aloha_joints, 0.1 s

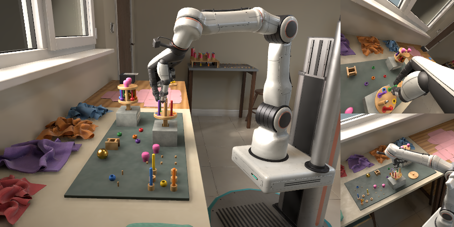R joints -15 -2 96 -67 98 57, 558 -2 174, 0 0 -100, 38 -93 0, 0, tips 21 52 176, 23 79 179, 9 64 89, -14 61 79, -31 60 72. Torso joints 244. Base. Camera 745 937 410, -23 -93 -30, -97 23 1
[-0.258, -0.028, 1.677, -1.171, 1.718, 0.991, 0.00, 0.021, 0.052, 0.176, 0.023, 0.079, 0.179, 0.009, 0.064, 0.089, -0.014, 0.061, 0.079, -0.031, 0.060, 0.072, 0.244, 0.000, 0.000, 0.000]

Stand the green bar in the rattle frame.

[-0.258, -0.028, 1.676, -1.171, 1.719, 0.991, 0.00, 0.021, 0.051, 0.176, 0.022, 0.081, 0.179, 0.009, 0.064, 0.089, -0.015, 0.061, 0.079, -0.031, 0.060, 0.072, 0.244, 0.000, 0.000, 0.000]
